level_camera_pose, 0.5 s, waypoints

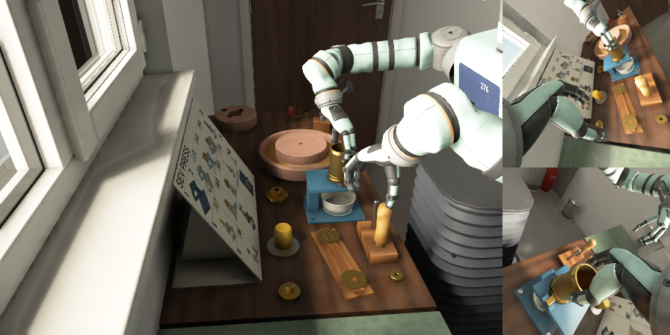R 192 489 864, 0 100 1, 29 1 -96, 46, tips 12 11 104, 18 69 105, 4 69 105. L 186 410 576, 0 100 0, 60 0 -80, 58, tips 13 -4 105, 18 -74 106, 4 -75 105. Base. Camera 661, -3 52 86, 100 5 0
R548622466500600501529501404046t500500500i500500500m500500500 L546602394500600500560500420058t500500500i500500500m500500500 B500500500

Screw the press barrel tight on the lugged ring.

R548623466501600500435501424032t502505500i499496500m500498500 Lt500501500
